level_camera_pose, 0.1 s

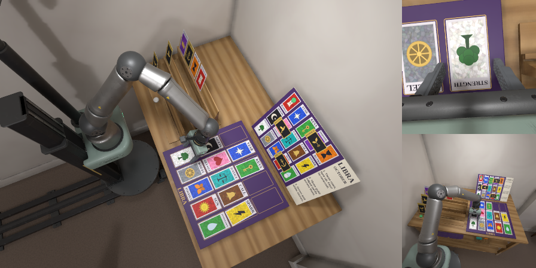R -58 1024 331, -40 90 -18, -40 0 92, 76. Camera 1860, 0 92 38, 100 0 0
R485756333460590482460500592076

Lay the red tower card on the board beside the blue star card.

R487747335464592485460500592076
